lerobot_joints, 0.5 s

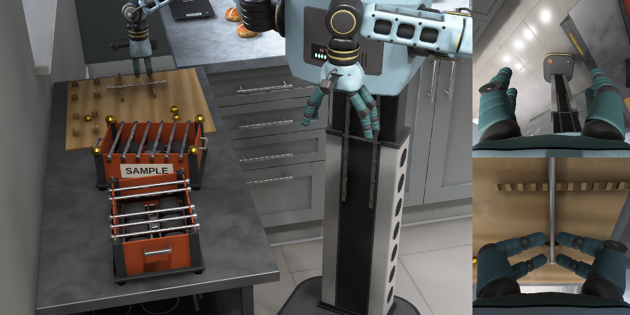R joints 77 133 -118 66 -63 61 -116, -55 -726 47, 0 0 -100, -77 -64 0, 12, tips 19 -14 109, 19 14 109, -19 14 109, -19 -14 109. L joints 111 40 -88 111 -69 98 -17, 396 108 296, 0 0 -100, 0 -100 0, 112, tips 19 66 131, 19 -66 131, -19 -66 131, -19 66 131. Torso joints 791. Base. Camera 1554 549 960, -74 -44 -51, -49 87 -4
{"right_j1.pos": 76.5, "right_j2.pos": 132.6, "right_j3.pos": -118.0, "right_j4.pos": 65.5, "right_j5.pos": -62.9, "right_j6.pos": 60.6, "right_j7.pos": -116.5, "right_grip.pos": 10, "right_thumb_x.pos": 18.6, "right_thumb_y.pos": -13.7, "right_thumb_z.pos": 108.6, "right_index_x.pos": 18.6, "right_index_y.pos": 14.2, "right_index_z.pos": 108.7, "right_middle_x.pos": -18.6, "right_middle_y.pos": 14.0, "right_middle_z.pos": 108.9, "right_ring_x.pos": -18.6, "right_ring_y.pos": -13.9, "right_ring_z.pos": 108.9, "left_j1.pos": 111.1, "left_j2.pos": 39.6, "left_j3.pos": -88.1, "left_j4.pos": 110.9, "left_j5.pos": -69.1, "left_j6.pos": 98.2, "left_j7.pos": -16.9, "left_grip.pos": 100, "left_thumb_x.pos": 18.6, "left_thumb_y.pos": 66.1, "left_thumb_z.pos": 131.0, "left_index_x.pos": 18.6, "left_index_y.pos": -66.1, "left_index_z.pos": 131.0, "left_middle_x.pos": -18.6, "left_middle_y.pos": -66.1, "left_middle_z.pos": 131.0, "left_ring_x.pos": -18.6, "left_ring_y.pos": 66.1, "left_ring_z.pos": 131.0, "t1.pos": 791.4, "forward.pos": 0.0, "left.pos": 0.0, "turn_left.pos": 0.0}

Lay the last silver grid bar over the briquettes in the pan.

{"right_j1.pos": 77.3, "right_j2.pos": 131.4, "right_j3.pos": -118.9, "right_j4.pos": 63.7, "right_j5.pos": -62.8, "right_j6.pos": 60.8, "right_j7.pos": -117.0, "right_grip.pos": 11, "right_thumb_x.pos": 18.6, "right_thumb_y.pos": -13.2, "right_thumb_z.pos": 108.5, "right_index_x.pos": 18.6, "right_index_y.pos": 14.4, "right_index_z.pos": 108.9, "right_middle_x.pos": -18.6, "right_middle_y.pos": 14.2, "right_middle_z.pos": 109.0, "right_ring_x.pos": -18.6, "right_ring_y.pos": -13.3, "right_ring_z.pos": 108.3, "left_j1.pos": 111.1, "left_j2.pos": 39.6, "left_j3.pos": -88.2, "left_j4.pos": 110.9, "left_j5.pos": -69.1, "left_j6.pos": 98.2, "left_j7.pos": -16.9, "left_grip.pos": 100, "left_thumb_x.pos": 18.6, "left_thumb_y.pos": 66.1, "left_thumb_z.pos": 131.0, "left_index_x.pos": 18.6, "left_index_y.pos": -66.1, "left_index_z.pos": 131.0, "left_middle_x.pos": -18.6, "left_middle_y.pos": -66.1, "left_middle_z.pos": 131.0, "left_ring_x.pos": -18.6, "left_ring_y.pos": 66.1, "left_ring_z.pos": 131.0, "t1.pos": 791.4, "forward.pos": -0.1, "left.pos": -0.1, "turn_left.pos": 0.0}
